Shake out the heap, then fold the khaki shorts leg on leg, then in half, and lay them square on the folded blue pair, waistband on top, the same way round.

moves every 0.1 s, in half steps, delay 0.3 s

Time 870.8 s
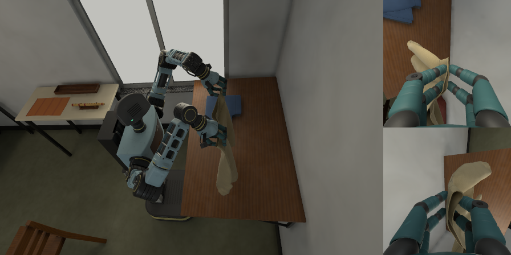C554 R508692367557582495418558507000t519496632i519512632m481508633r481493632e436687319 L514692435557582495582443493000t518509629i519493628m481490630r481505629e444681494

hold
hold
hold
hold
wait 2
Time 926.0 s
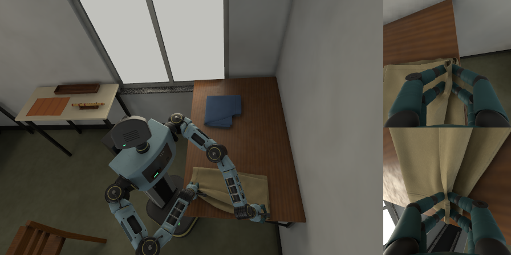C554 R463824364510587548483549415008t518486630i519511629m481512630r481488630e421751275 L557822324554583514482527405009t519514630i519489629m481489629r481512630e501746382

R498500488492500500500t500495500i500505500m500508500r500495500 L494498490492502500500t500505500i500494500m500495500r500505500
R498500488490500502500i500504500m500509500 L496498488490502500500i500496500
R498498486490500502500t500497500i500504500m500509500r500496500 L496498486490500500500t500503500i500496500m500496500r500504500
R498498482490500502500t500498500r500498500 L494498480488500500500t500502500m500498500
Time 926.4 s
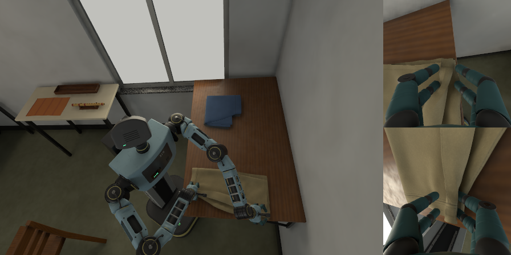C554 R463824362509589544482545413030t518477631i519523631m481522631r481477631e422750275 L556822322554584510483523404031t519524631i519477631m481477631r481523631e501746383

R496496478490500502500t500498500i500503500m500507500r500498500 L494496474486500500500t500502500i500497500m500498500r500503500
R496496474490500502500t500498500r500498500 L492496470484500500500
R496496470490500502500t500498500i500502500m500505500r500497500 L492494466484500500500t500502500i500498500m500498500r500502500
R496494470488500502500r500498500 L492494468484500500500m500498500
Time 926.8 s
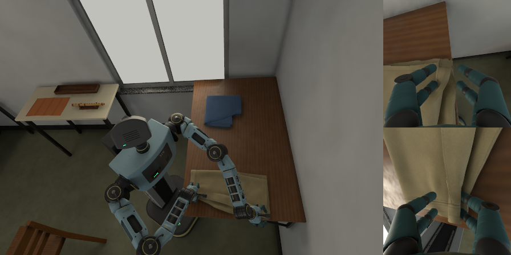C554 R463824359508591539482540410038t518473631i519528631m481529631r481473631e422748275 L556822319554584505482518403039t519527631i519472631m481473631r481528631e501746382

R498492470488500502500t500498500i500502500m500504500r500498500 L490492472484502500500t500502500i500498500m500497500r500502500
R500488472488502504500 L488490482484500504500m500498500
R500482474488504504500t500498500i500502500m500500501r500498500 L486482490484496508500t500502500i500498500m500498500r500502500
R504464476488506504500m500498501e502464498 L482462498484494514500
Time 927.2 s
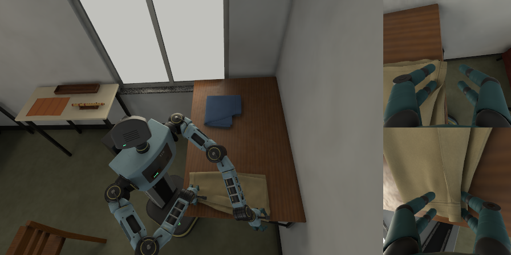C554 R463824354508594534481535408042t518471631i519529631m481533631r481470631e421746274 L555821313554584498482509402043t519529631i519471631m481471631r481529631e500746381

R506442478486508506500t500498500i500502500m500498500r500498500 L476442502486492518500t500502500i500498500m500498500r500502500
R510416482486508506500m500498500 L470414506486490522500
R512396484486510506500i500502500m500499500r500498500 L466394510486490524500i500498500r500502500
R516378484486510506500 L460374514486490524500t500501500m500499500
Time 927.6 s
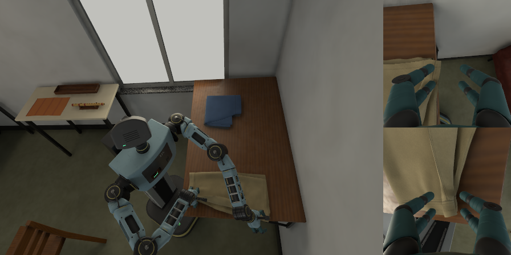C554 R463820350506596528479529407046t518469631i519531631m481534631r481469631e421741273 L553818311550586492484500401046t519531631i519469631m481469631r481531631e504742385

R516372486486510506500r500499500 L460370516488490524500
R512402492 L468400514492492518500e512444532
Rm500501500 L480442510
hold
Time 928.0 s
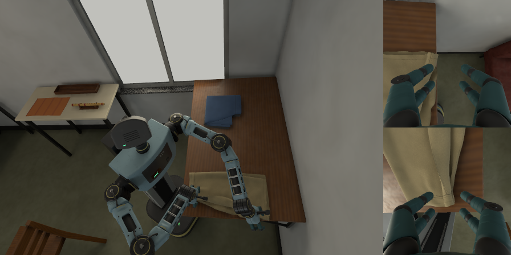C554 R465804346505598520473521406049t518467631i519533631m481533631r481467631e421731274 L547801312540591487490490401049t519533631i519467631m481468631r481533631e509731393

L496492502
hold
hold
R498498502
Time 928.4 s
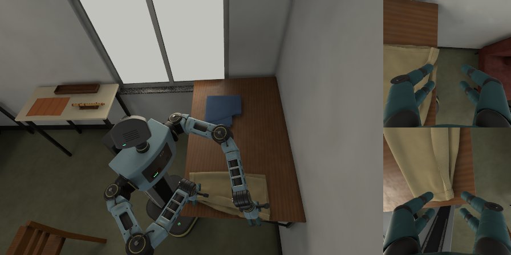C554 R467794345504598517470517406049t518467631i519533631m481533631r481467631e421727274 L544792313535593486493487401050t519533631i519467631m481467631r481533631e509726395

hold
L500500504
L500500506
hold
L498498504
hold
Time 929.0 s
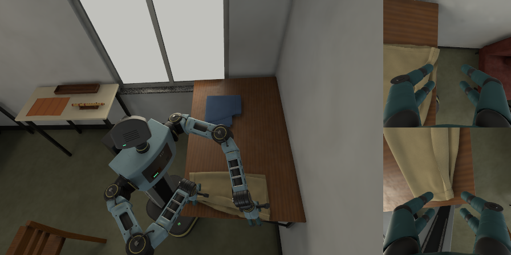C554 R467794345504598517470517406049t518467631i519533631m481533631r481467631e421727274 L544792314535593486493487401050t519533631i519467631m481467631r481533631e509726395

hold
R496498496498504500500 L492498508498496502500t500501500i500499500m500499500r500501500
R494498490498508500500 L486498516498490504500t500503500i500497500m500497500r500503500
R490496484498514502500 L480500528498484506500
R488496478496518502500 L472500536498478508500t500505500i500495500m500495500r500505500
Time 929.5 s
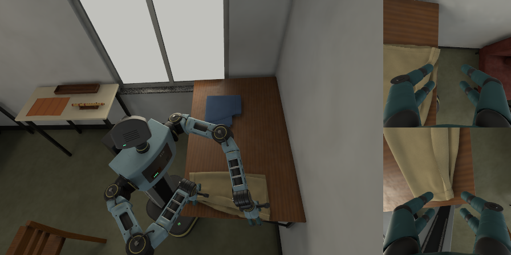C554 R467794345504598517470517406049t518467631i519533631m481533631r481467631e421727274 L544792314535593486493487401050t519533631i519467631m481467631r481533631e510726396

R484496472496522504500 L464502546498470510500
R484496466494528504500 L458504554498464512500t500505500i500494500m500494500r500506500
R482494462494530504500 L454508558496460514500t500504500
R482494462494532504500 L454508560496458514500t500505500i500495500m500494500r500505500
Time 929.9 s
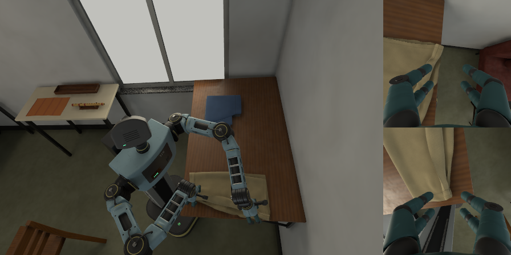C554 R466794342504599515463516408049t518467631i519533631m481533631r481467631e419726273 L541792318533594487503486401058t519537631i519463631m481464631r481537631e511724400

R482494464494532504500e472488488 L454512560496458516500t500504500i500496500r500504500
R482494464494532504500e472484490 L454514558498456516500t500505500i500495500m500494500r500505500
R484494466494532506500 L456516558498456516500t500504500i500495500r500505500
R484496466492532506500 L458518556498456516500t500505500i500494500m500495500r500506500
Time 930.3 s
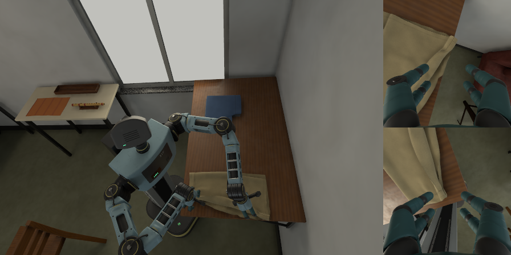C554 R463793336504599512448513415049t518467631i519533631m481533631r481467631e414725270 L534793327529595491525484404069t519543631i519458631m481458631r481542631e514723407

R486496468492532506500 L458518556496458516500t500504500i500495500m500495500r500505500
R486496470492532504500 L460520554496458516500t500505500i500495500m500494500r500505500
R486496470494532504500 L460522552496458516500t500504500i500495500m500495500r500505500
R486496472494532504500 L462524552496458516500t500505500i500494500m500495500r500506500
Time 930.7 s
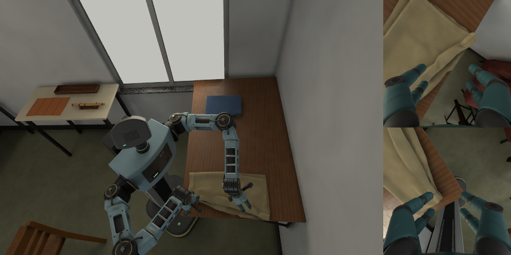C554 R461792330503600508434508426049t518467631i519533631m481533631r481467631e410723269 L527796336522597495548485414080t519548631i519452631m481453631r481548631e515723413

R488498472494532504500 L462526550496458516500t500504500m500495500
R488498474492532504500 L464526550498458516500t500505500i500495500m500494500r500505500e506508536
R490498476494532504500 L464528548498458516500t500504500i500496500r500504500e504508532
R490498478494530504500 L464530548498458514500t500505500i500494500m500495500r500506500
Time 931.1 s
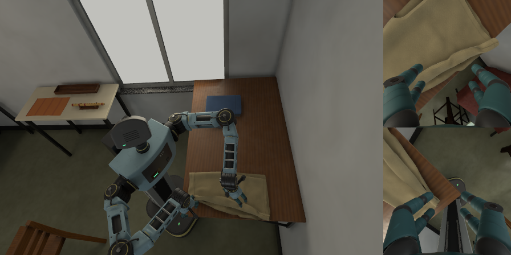C554 R459792325502600504421504438049t518467631i519533631m481533631r481467631e406722268 L521800344515599497568487428092t519554631i519446631m481447631r481554631e517724420

R488498476496526504500 L462538548500460512500t500504500m500496500
R488500476498524502500 L462546550500460510500t500505500i500495500m500495500r500505500
R490500478498522500500 L462554548502462508500
R490500480500520500500 L466558544502462508500t500504500i500496500m500496500r500504500
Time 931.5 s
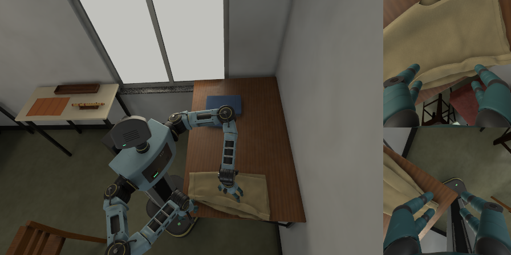C554 R457792321501600501412501453049t518467631i519533631m481533631r481467631e404722267 L515804351507600497584492446104t518560631i519440631m481440631r481560631e517725426

R492498484500518500500 L472558536502464508500
R494498488500516500500 L480556526502468508500
R498500494500512500500 L488550516502478506500
R498500498 L494542508
